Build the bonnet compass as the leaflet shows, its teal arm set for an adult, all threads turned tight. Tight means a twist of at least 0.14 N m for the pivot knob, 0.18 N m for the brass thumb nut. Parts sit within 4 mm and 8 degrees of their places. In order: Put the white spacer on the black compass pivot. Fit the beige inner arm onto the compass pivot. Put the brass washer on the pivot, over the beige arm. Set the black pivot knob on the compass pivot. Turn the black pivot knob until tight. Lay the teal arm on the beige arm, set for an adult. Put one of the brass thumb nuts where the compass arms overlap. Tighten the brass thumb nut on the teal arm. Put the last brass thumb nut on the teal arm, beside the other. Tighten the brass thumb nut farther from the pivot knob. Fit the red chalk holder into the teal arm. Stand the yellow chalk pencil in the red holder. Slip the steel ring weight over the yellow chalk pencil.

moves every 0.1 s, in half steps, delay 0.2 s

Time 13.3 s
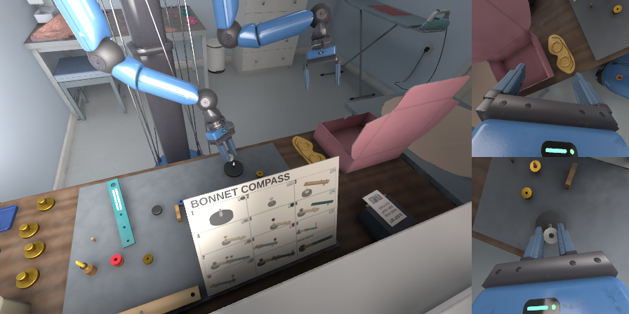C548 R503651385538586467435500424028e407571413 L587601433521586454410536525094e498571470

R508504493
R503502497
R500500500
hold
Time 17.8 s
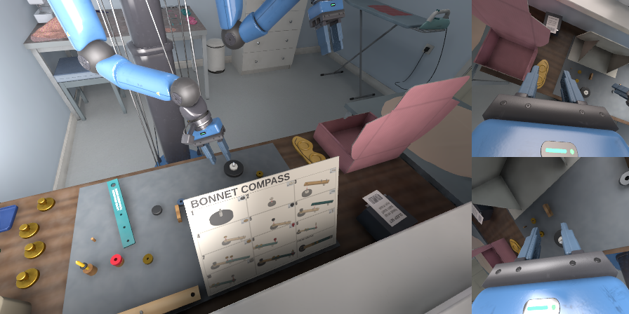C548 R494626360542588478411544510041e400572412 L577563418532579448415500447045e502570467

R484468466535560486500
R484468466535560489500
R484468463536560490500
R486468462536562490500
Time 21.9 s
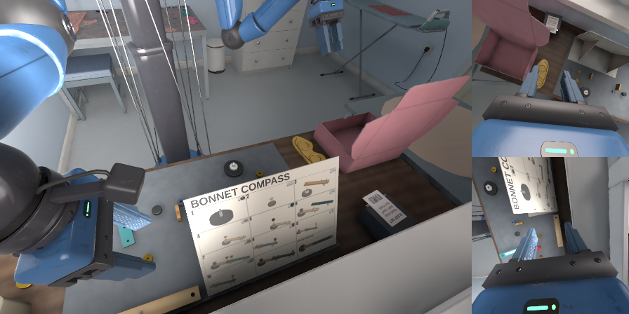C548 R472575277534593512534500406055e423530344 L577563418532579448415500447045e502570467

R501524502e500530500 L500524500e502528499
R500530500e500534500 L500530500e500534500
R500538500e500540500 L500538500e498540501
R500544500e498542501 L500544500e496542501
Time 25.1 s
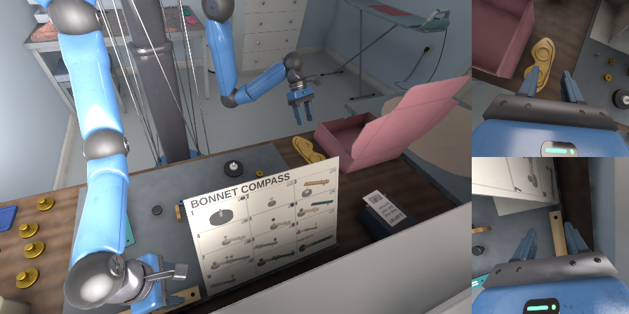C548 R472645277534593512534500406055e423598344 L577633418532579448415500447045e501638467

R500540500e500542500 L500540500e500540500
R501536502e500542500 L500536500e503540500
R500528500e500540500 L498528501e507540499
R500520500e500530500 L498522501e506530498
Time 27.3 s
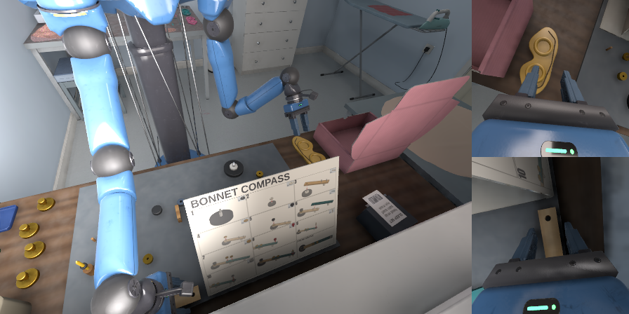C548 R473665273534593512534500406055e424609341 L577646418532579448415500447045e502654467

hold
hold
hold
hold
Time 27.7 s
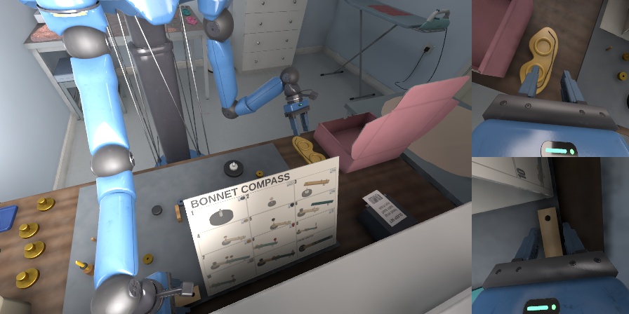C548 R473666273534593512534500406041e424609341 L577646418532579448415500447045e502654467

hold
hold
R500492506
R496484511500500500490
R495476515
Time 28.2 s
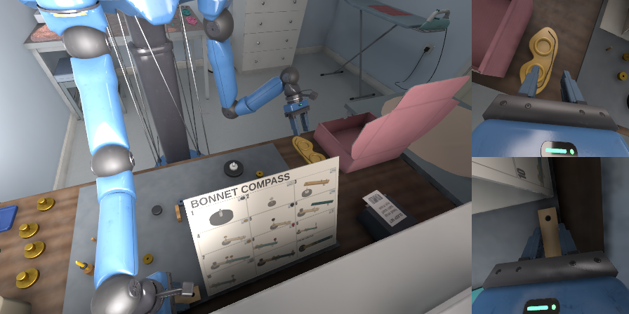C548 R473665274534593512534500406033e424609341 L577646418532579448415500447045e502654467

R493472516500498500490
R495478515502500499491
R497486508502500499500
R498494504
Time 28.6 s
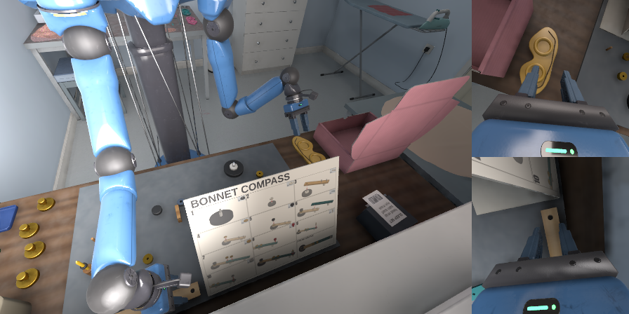C548 R472660277534593512534500406031e423614344 L577646418532579448415500447045e502654467

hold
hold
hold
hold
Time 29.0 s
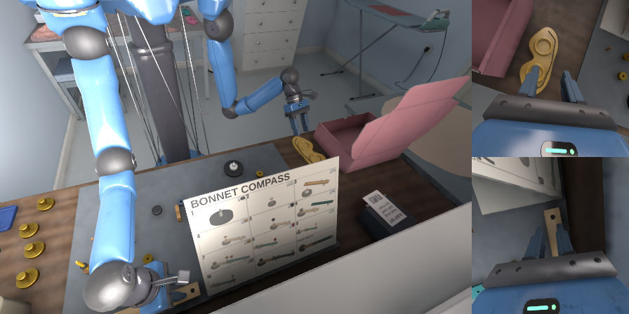C548 R472659278535593513534500406025e423615344 L577646418532579448415500447045e502654467

hold
R500500500500500500528
hold
hold
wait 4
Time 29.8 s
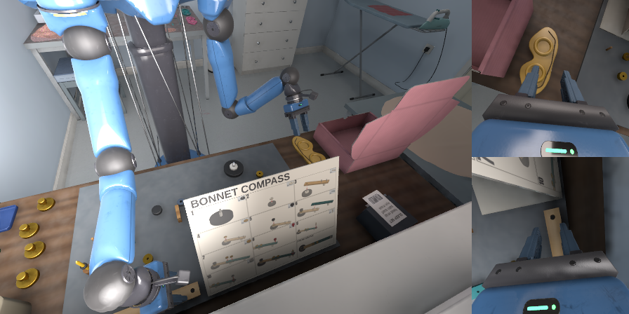C548 R472659278535593513534500406045e423615344 L577646418532579448415500447045e502654467

hold
R502502499
R502508496500496500500
R505516493
R505524493498496501500
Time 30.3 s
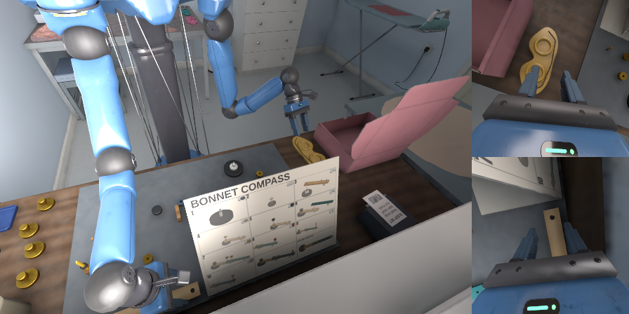C548 R472660277535593513534500406053e423615344 L577646418532579448415500447045e502654467

R503524495498496501500
R502518496
R500510497
hold
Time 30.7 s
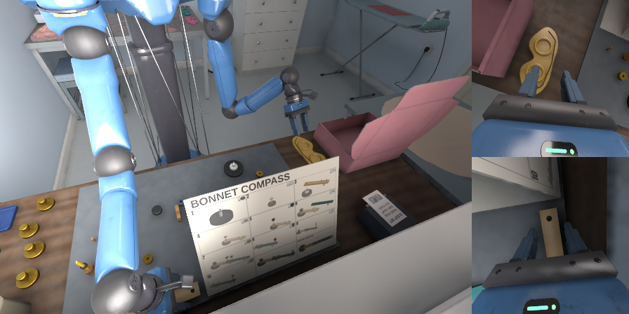C548 R473665276534593514537500407053e424612343 L577646418532579448415500447045e502654467

hold
R500500500500500500472
hold
hold
hold
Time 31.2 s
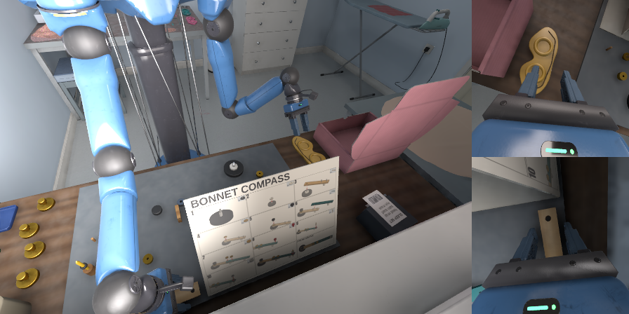C548 R473666276534593513537500407053e424611342 L577646418532579448415500447045e502654467

hold
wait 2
R498498501500500500490
hold
hold
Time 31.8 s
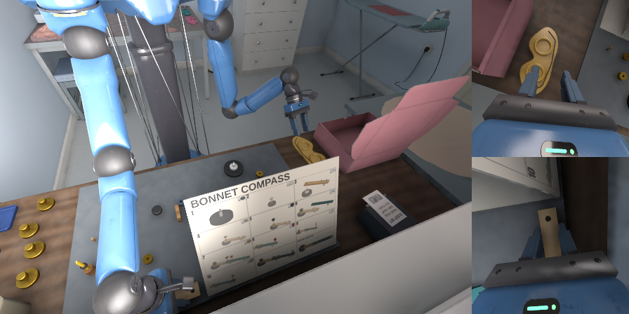C548 R473666276534593513537500407033e424611342 L577646418532579448415500447045e502654467

hold
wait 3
R498492504
R498484510
R495476515
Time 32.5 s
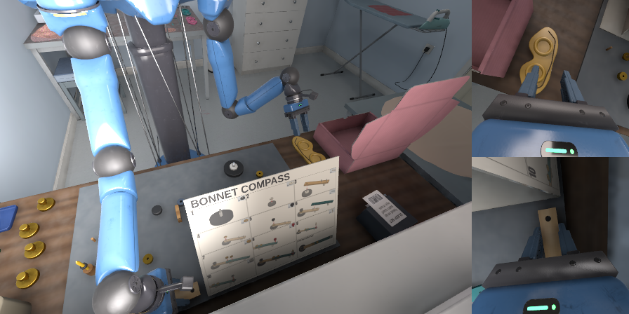C548 R473665276534593514537500407033e424611342 L577646418532579448415500447045e502654467

R494472518
R496478514
R497486508
R498492504
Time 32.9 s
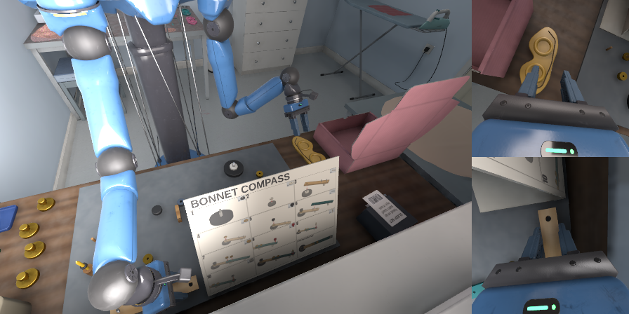C548 R472660279534593513537500407033e423615345 L577646418532579448415500447045e502654467

hold
hold
hold
R500494500 L500494500
R500484500e500486500 L500486500e500486500
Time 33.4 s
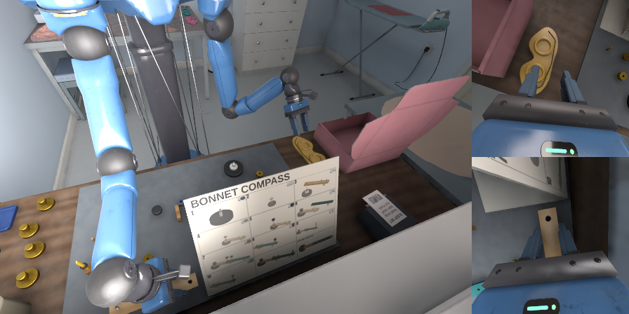C548 R471659280534593514537500407033e423616345 L577646418532579448415500447045e502654467

R500474500e500474500 L500476500e497474500
R498466501e500464500 L498468501e496464501
R498460501e500460500 L498460501e500460500
R499452498e500458500 L500450500e504458499
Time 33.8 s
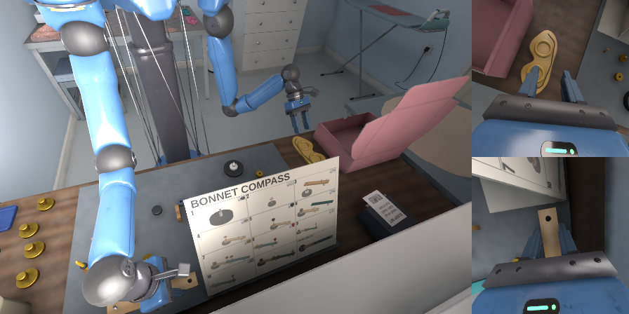C548 R472655280534593514537500407033e423613345 L577642418532579448415500447045e502651467

R500448500e500458497 L500448500e509458498
R500452500e500458500 L500454500e504460499
R498458501e500460500 L501458502e500460500
R498460501e500460500 L501460502e500460500
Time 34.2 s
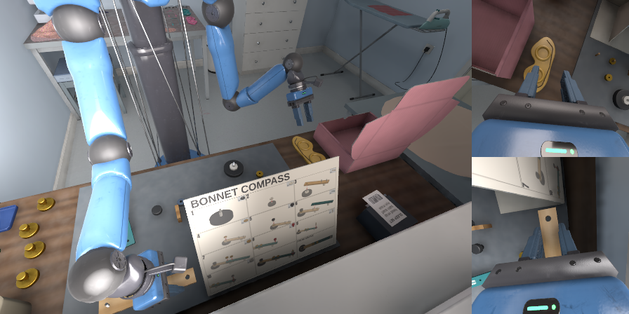C548 R471644280534593513537500407033e423604345 L577632418532579448415500447045e503642467

R500458500e500460500 L500458500e500460500
R500460500e500460500 L500460500e498460501
R500460500e500460500 L500460500e498460501
R498462501e500460500 L498462501e498460501
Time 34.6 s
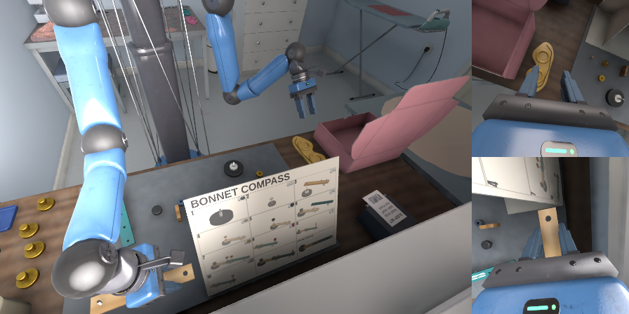C548 R471635280534593513537500407033e423595345 L577622418532579448415500447045e503633467

R500458500e500460500 L498458501e500460500
R500460500e500460500 L500460500e500460500
R500458500e500460500 L500460500e500460500
R498460501e500460500 L500462500e498460501
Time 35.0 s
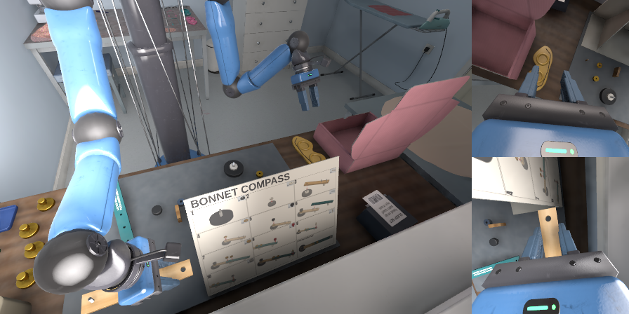C548 R471626280534593513537500407033e423586345 L577614418532579448415500447045e503624467

R500460500e500460500 L500460500e498460501
R500460500e500460500 L498460501e500460500
R500460500e500460500 L498460501e500460500
R498458501e500460500 L500458500e500460500
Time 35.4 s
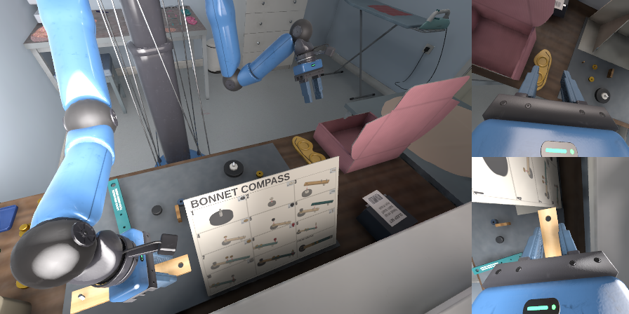C548 R471618280534593514537500407033e423577345 L577605418532579448415500447045e503615467

R498458501e500460500 L500458500e500458500
R500458500e500458500 L500458500e500458500
R501458502e500458500 L500458500e500458500
R501458502e500460500 L500460500e498460501
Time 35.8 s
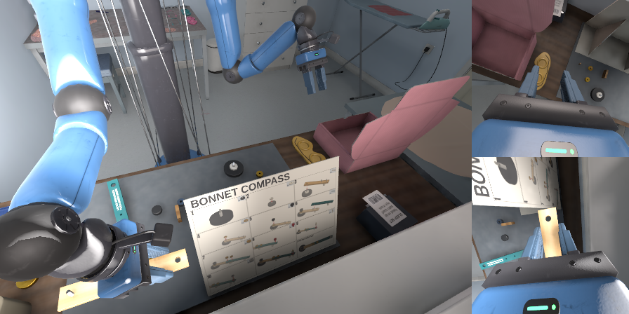C548 R471609280534593514537500407033e423569345 L577596418532579448415500447045e503606467

R500464500e500462500 L501466502e496462501
R498474501e498464501 L500474503e490464503
R498484501e498476501 L498484501e493476504
R500492500
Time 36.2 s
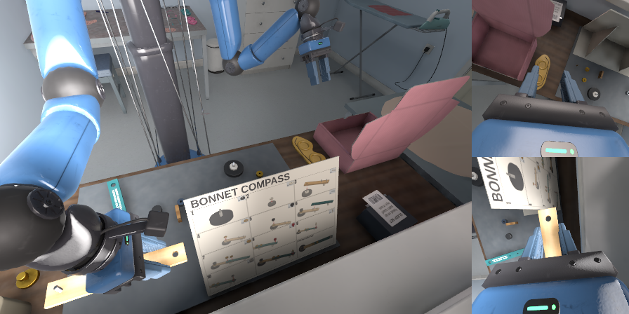C548 R471600280534593514537500407033e423559345 L577588418532579448415500447045e503597467

R500498500 L500498500
hold
hold
hold
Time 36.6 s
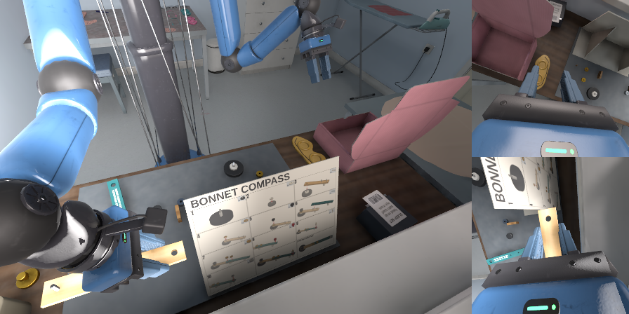C548 R471599280534593514537500407033e423557345 L577586418532579448415500447045e502594467

R495504512
R489514528
R482530550500500497500
R476540570502500496500
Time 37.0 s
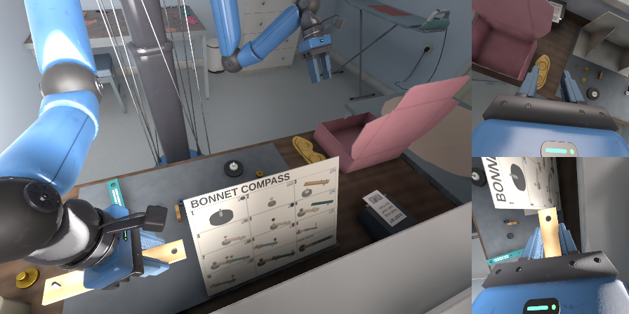C548 R471600281534593513537500407033e422558346 L577586418532579448415500447045e502594467

R471548580502502496500
R471548580503502497500
R483542572503500497500
R499534564
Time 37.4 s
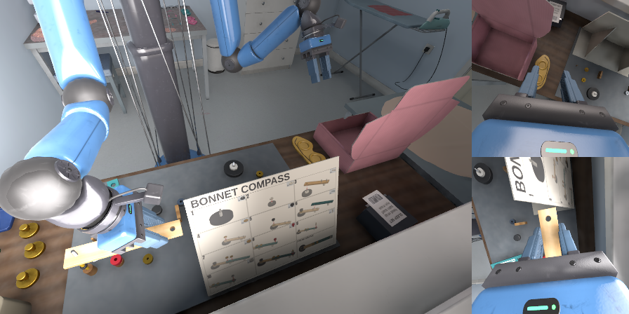C548 R464611299537592514536499407033e415577363 L577586418532579448415500447045e502594467

R514536569503500497500
R522544581502500496500
R524546587502500496500
R523546588502502496500
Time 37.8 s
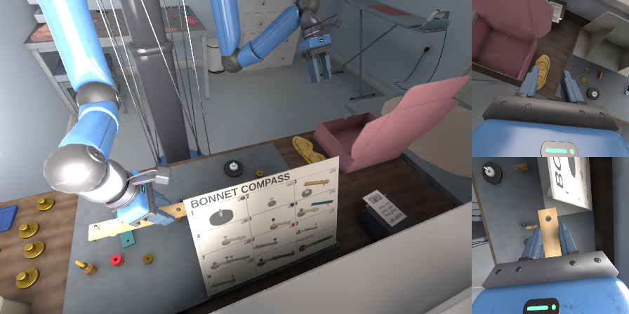C548 R466619312538591515536500407033e413583373 L577586418532579448415500447045e502594467

R531544582502502496500
R542544577502500496500
R551546578502500496500
R555548579502502496500
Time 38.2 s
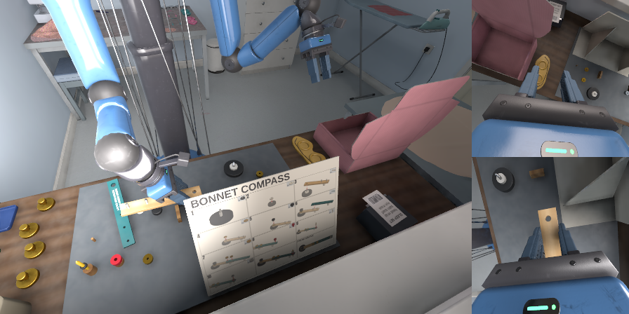C548 R472629331541590515535500406033e410590389 L577586418532579448415500447045e502594467

R558548580502502496500
R558548580502500496500
R556546578502500496500
R552544574502502496500
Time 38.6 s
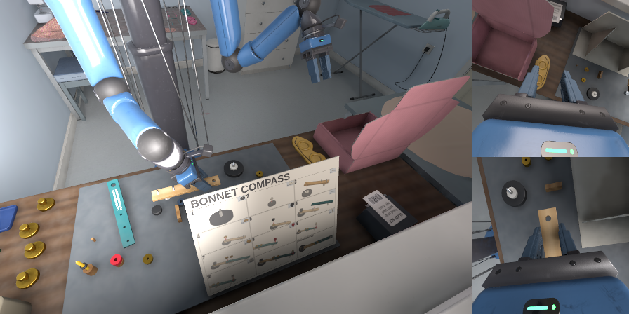C548 R486641351544588517535500406033e408593401 L577586418532579448415500447045e502594467

R545538562502502496500
R537530547
R522526529500500497500
R509520511
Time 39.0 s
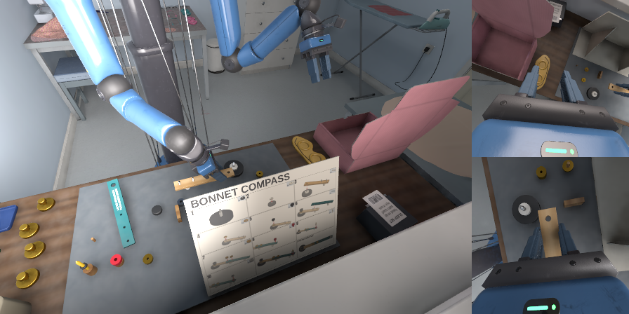C548 R496649364546587517534500406033e407594405 L577586418532579448415500447045e502594467

R503510503
hold
hold
hold
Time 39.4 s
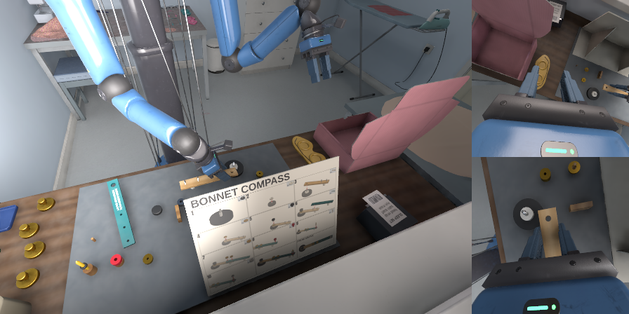C548 R498653367547586517534500406033e407594406 L577586418532579448415500447045e502594467

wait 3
R501500510
R502500524
R503500537
R506500547
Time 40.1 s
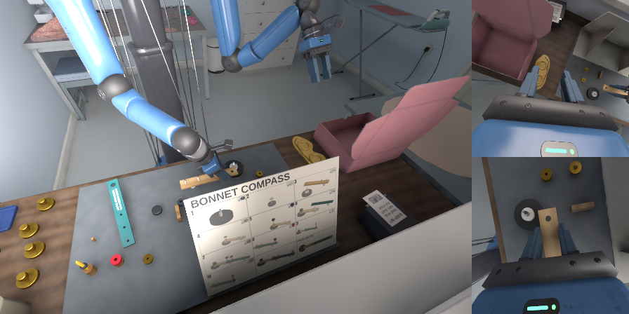C548 R498653368547587517534500406033e407594406 L577586418532579448415500447045e502594467

R506500550
R505502546
R503504531
R502508517
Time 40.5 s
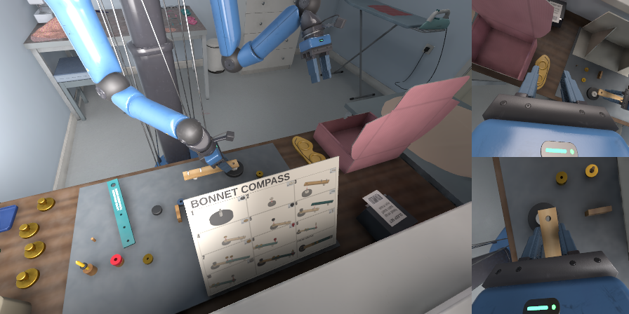C548 R499653379547587517534500406033e403595410 L577586418532579448415500447045e502594467

R501504507
R500500503501500502500
hold
R500500500
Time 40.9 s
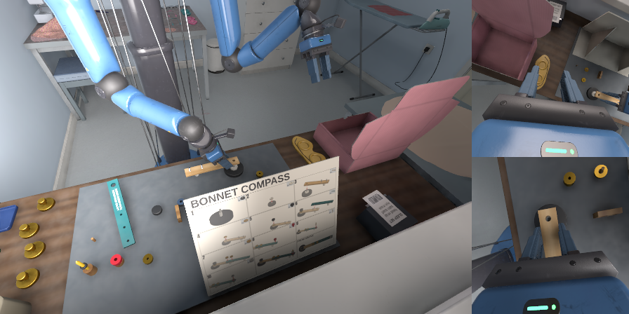C548 R500655382547587517534500406033e403595411 L577586418532579448415500447045e502594467

hold
R500504500
R500508500
R500510500
R500510500
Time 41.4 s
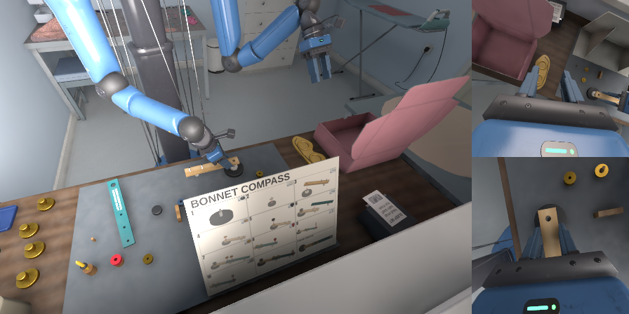C548 R500655382547587517534501406033e403595411 L577586418532579448415500447045e502594467

R500510500
R500510500
R500508500
R500508500
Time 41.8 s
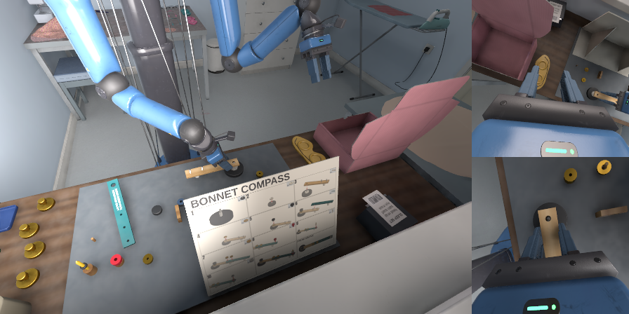C548 R500657382547587517534501406033e403595410 L577586418532579448415500447045e502594467

R498508501
R498508501
R500510500
R500510500
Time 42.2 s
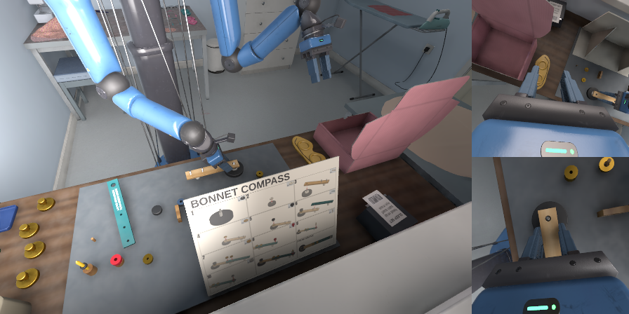C548 R500659382547587517534500406033e404595410 L577586418532579448415500447045e502594467

R499506498
hold
hold
R498502501500500500511
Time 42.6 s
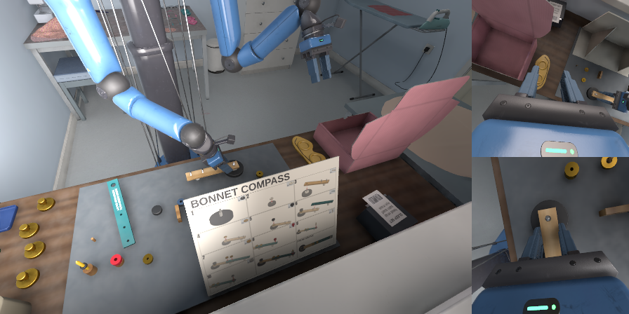C548 R500661382547587517534500406033e404595410 L577586418532579448415500447045e502594467

hold
hold
hold
R500496500
R500484500
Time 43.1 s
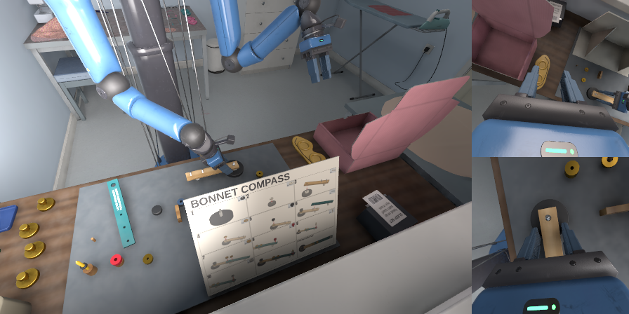C548 R500662382547587517534500406044e404595410 L577586418532579448415500447045e502594467

R500470500
R500460500
R506456498
R525464489500504500500
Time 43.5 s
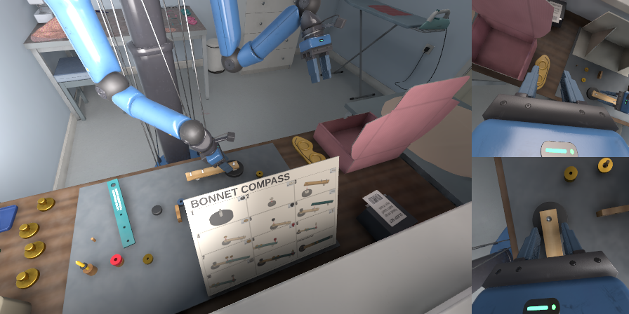C548 R500657382547587517534500406044e403595410 L577586418532579448415500447045e502594467

R546476479499508498500
R566486467500520497500
R584494457502532496500
R590498455502538493500
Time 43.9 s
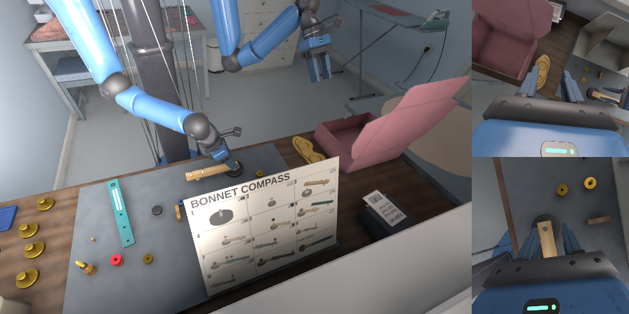C548 R507650378548586514529500404044e407594409 L577586418532579448415500447045e502594467

R589500453501540492500
R586504453499540493500
R581510457498536494500
R567520464498528494500
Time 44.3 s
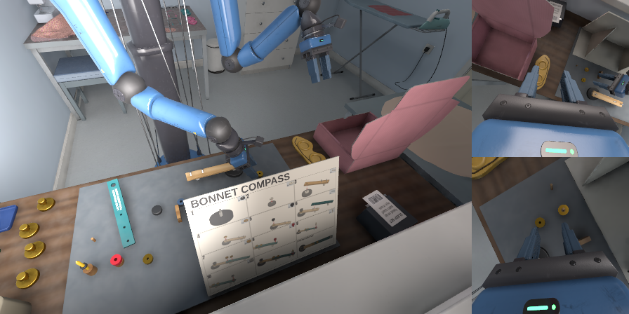C548 R529651367555584499497500400044e425589401 L577586418532579448415500447045e502594467

R550528473499518496500
R530530485
R510522494
R499512498
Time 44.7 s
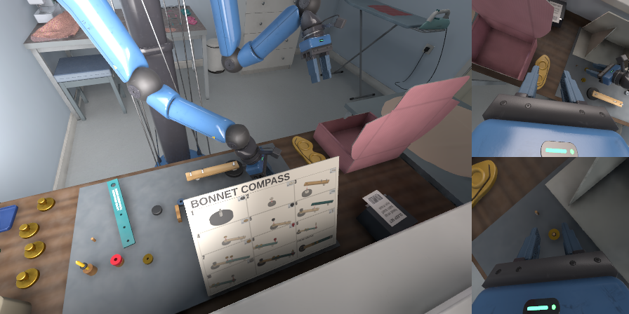C548 R540655361556582490483500402044e435584398 L577586418532579448415500447045e502594467

hold
hold
R500500500
hold
